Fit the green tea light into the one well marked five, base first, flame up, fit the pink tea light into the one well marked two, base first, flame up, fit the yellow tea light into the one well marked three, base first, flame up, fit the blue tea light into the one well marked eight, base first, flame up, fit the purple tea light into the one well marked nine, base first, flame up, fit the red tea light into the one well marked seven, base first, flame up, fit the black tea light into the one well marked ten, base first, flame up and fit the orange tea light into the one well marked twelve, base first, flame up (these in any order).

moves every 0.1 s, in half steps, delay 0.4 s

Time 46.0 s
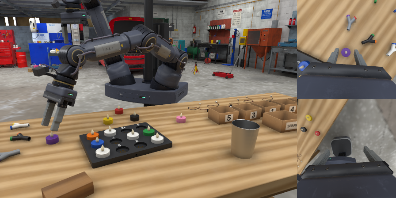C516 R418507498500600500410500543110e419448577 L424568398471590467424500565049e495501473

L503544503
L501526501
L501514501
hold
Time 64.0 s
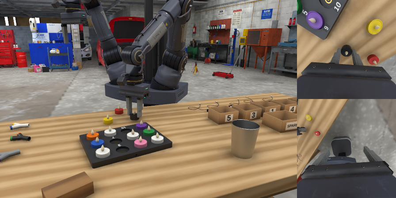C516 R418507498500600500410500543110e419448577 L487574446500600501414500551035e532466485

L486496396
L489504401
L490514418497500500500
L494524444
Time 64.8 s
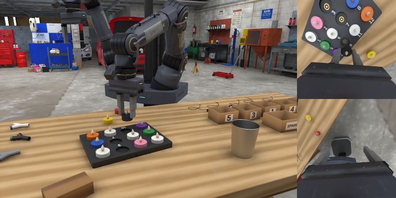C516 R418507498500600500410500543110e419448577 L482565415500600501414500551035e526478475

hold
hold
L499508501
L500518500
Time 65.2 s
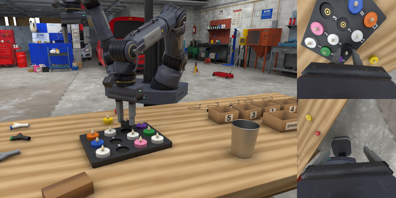C516 R418507498500600500410500543110e419448577 L482569412500600501414500551035e524482472

L500522500
L501516501
L500514503
L500512503
L501512501
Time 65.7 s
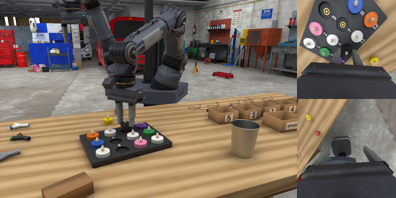C516 R418507498500600500410500543110e419448577 L482571412500600500414500551035e524483471

L501502501
hold
hold
L501500501500500500514
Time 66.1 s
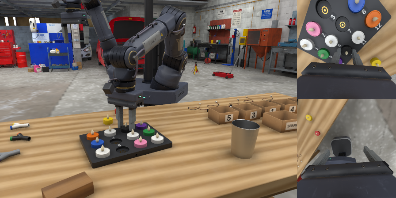C516 R418507498500600500410500543110e419448577 L482574412500600500414500551035e524484471

L501498501
hold
hold
hold
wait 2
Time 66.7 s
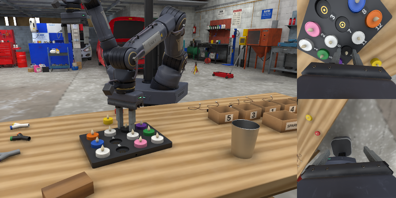C516 R418507498500600500410500543110e419448577 L482575412500600501414500551041e524485470

L500476503
L498456509499500501500
L490448534496500502500
L482458567495500503500
L477472592495500503500e521438546
L474488601495500503500
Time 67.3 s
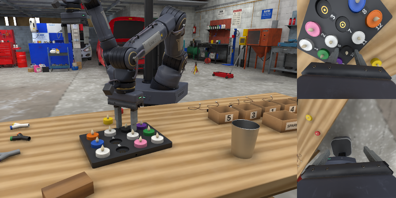C516 R418507498500600500410500543110e419448577 L482573412500600501414500551049e524484471

L473496605495500503500
L470498608495500503500
L473498608495500503500
L474498603495500503500
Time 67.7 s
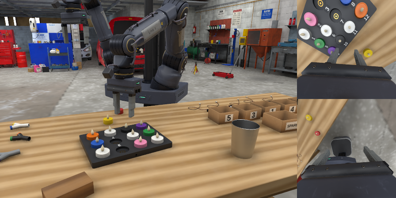C516 R418507498500600500410500543110e419448577 L479565423498600497414500551049e527473478

L475500599496500504500
L475506593496500504500
L482514570
L488518549497500503500
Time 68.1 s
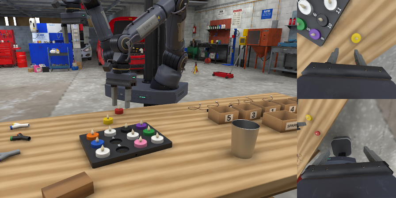C516 R418507498500600500410500543110e419448577 L473565445496600493414501551049e528463488

L497514521499500501500
hold
hold
hold
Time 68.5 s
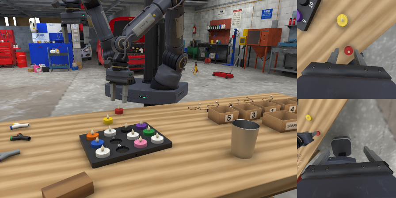C516 R418507498500600500410500543110e419448577 L469566463494599489414500551049e527457496

hold
L499522501
L499542501
L500546503
L501530501
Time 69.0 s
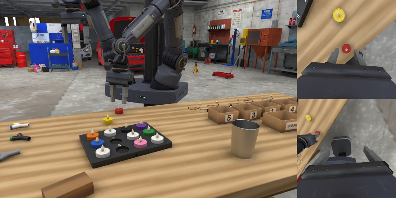C516 R418507498500600500410500543110e419448577 L468568465493599489414500551049e526457497

L503514503
hold
hold
hold
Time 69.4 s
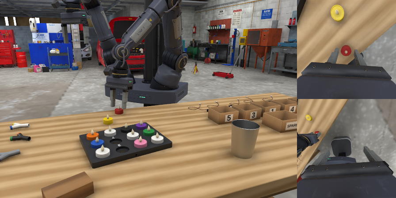C516 R418507498500600500410500543110e419448577 L468574465493599489414500551049e522460494

L501500501500500500460
L501500501500500500460
L501498501500500500460
L500498500500500500460
L499498501500500500490
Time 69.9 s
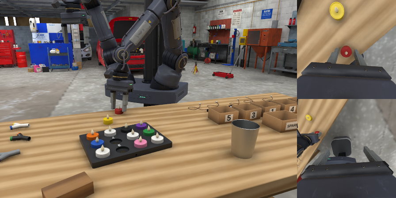C516 R418507498500600500410500543110e419448577 L468576466493599489414500551049e521460493

L500500503500500500490
L500498503499500501490
L501498501
hold
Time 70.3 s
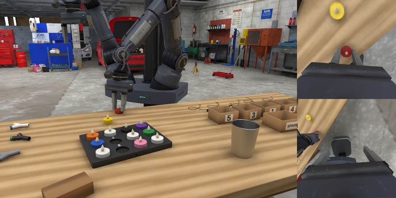C516 R418507498500600500410500543110e419448577 L468576465493599489414500551035e521460493

hold
hold
hold
L501476499
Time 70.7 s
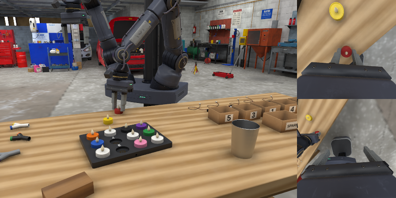C516 R418507498500600500410500543110e419448577 L468576466493599488414500551035e521460494

L502452491
L505434467
L508436440
L511456413
L513480393
L514496386
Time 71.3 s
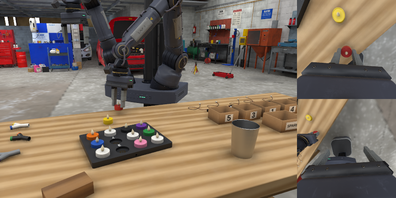C516 R418507498500600500410500543110e419448577 L468570464493599488414500551035e524459495

L515498384499500499500
L515498387
L515498384
L514500386
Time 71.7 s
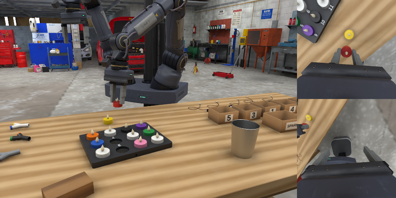C516 R418507498500600500410500543110e419448577 L470563445493599489414499551035e528461491

L512500387
L513500390
L513502396
L511512413
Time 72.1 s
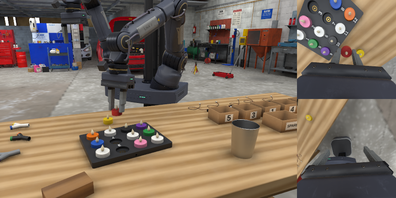C516 R418507498500600500410500543110e419448577 L473563421493599489414500551035e526470481

L508522437
L504524466
L501522487
L500512500
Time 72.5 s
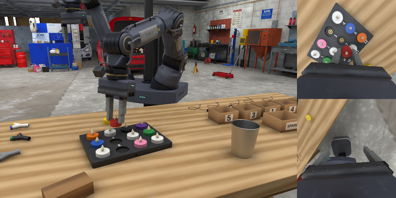C516 R418507498500600500410500543110e419448577 L475564399493599489414500551035e521485471

hold
L501498501
hold
L501500501
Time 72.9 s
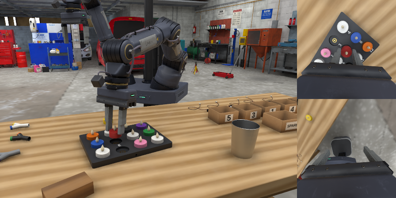C516 R418507498500600500410500543110e419448577 L475569393493599488414500551035e518495466

L500508503
L500518503
L500522503
L501518501
L501514501
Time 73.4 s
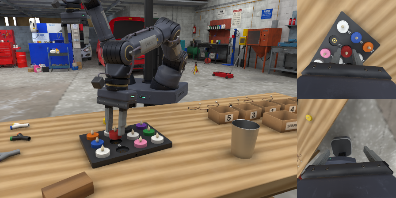C516 R418507498500600500410500543110e419448577 L475569392493599488414500551035e518495466

L500512503
L500510503
hold
hold
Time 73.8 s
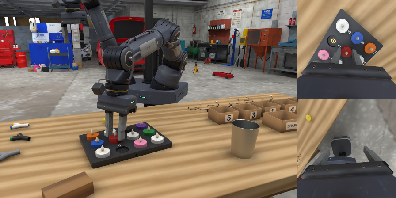C516 R418507498500600500410500543110e419448577 L475573392493599488414500551035e518496466

L500500503500500500515
hold
hold
hold
hold
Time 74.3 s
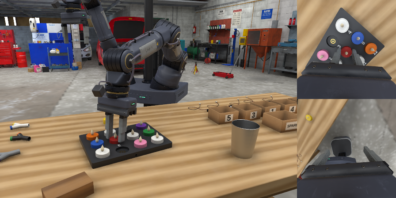C516 R418507498500600500410500543110e419448577 L475574392493599488414500551035e518497465

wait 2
L500474503
L499454510499500501500
L488444537496500502500e521446522
L477454571495500503500e527422535
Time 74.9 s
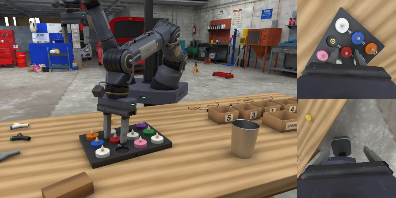C516 R418507498500600500410500543110e419448577 L475575393493599488414500551050e518497465

L468470595493500505500
L466486607493500505500
L465498611493500505500
L465500608493500505500
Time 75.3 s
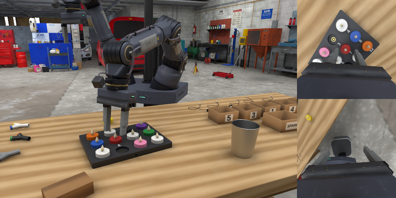C516 R418507498500600500410500543110e419448577 L475568395493599487414500551050e520491468

L467502602493500505500
L470504596495502503500
L477512573495502503500
L486518549
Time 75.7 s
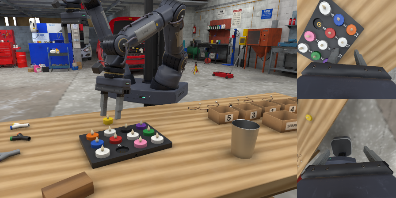C516 R418507498500600500410500543110e419448577 L468564415489598482414500551050e524474478

L494516524
hold
hold
hold
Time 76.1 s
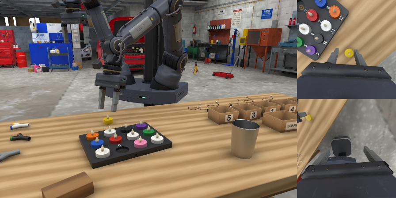C516 R418507498500600500410500543110e419448577 L462566434487596477414500551050e522465487

L500522503
L500542503
L501546501
L503530500
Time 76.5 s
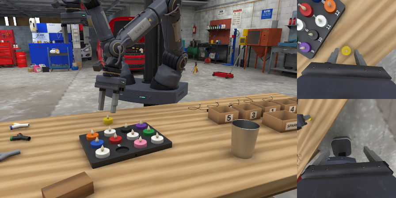C516 R418507498500600500410500543110e419448577 L461568437486596477414500551050e521465488

L501512501
hold
hold
hold
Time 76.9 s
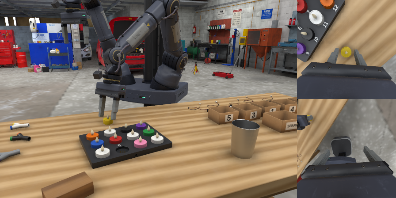C516 R418507498500600500410500543110e419448577 L461575437486596477414500551050e519468485

L501500501500500500460
L501500501500500500460
L501498501499500501460
L500498500499500501460
L501498501500500500490
L500498503500500500490
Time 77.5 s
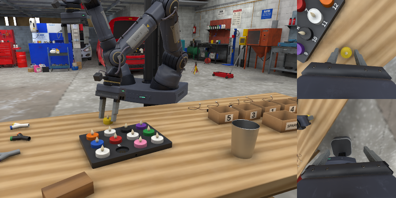C516 R418507498500600500410500543110e419448577 L461576437486596477414500551050e518468485

L500498503500500500490
hold
hold
hold
